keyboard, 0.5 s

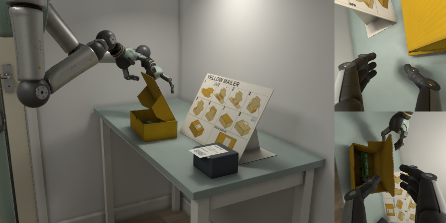R -114 236 1496, 51 61 61, 61 -75 25, 43, tips 0 -31 145, 23 30 146, 0 30 147, -23 30 147. L -16 380 1719, 46 84 -29, -89 44 -13, 63, tips 0 41 145, 23 -40 147, 0 -40 147, -23 -40 147. Base. Camera 526, 0 27 96, 100 0 0

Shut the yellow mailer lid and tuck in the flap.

R> r1 L> d54 f13 s19 k13 q6 j5 z21 thumb 0 12 0 index 0 -12 0 middle 0 -12 0 ring 0 -12 0
